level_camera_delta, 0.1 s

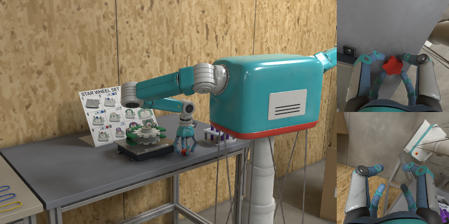R 630 492 1895, 1 100 0, -96 1 -27, 56, tips 0 -35 123, 34 0 123, 0 35 123, -34 0 123. L 78 619 1627, 1 100 0, 98 -1 20, 51, tips 0 32 123, 32 0 124, 0 -32 123, -32 0 124. Base. Camera 1494, 0 25 97, 100 0 0

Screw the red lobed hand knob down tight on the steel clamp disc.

R500500500500500500499i500500500m500499500r500500500 L501502500500500500478t500490499i488500498m500512499r513500498 B500500500
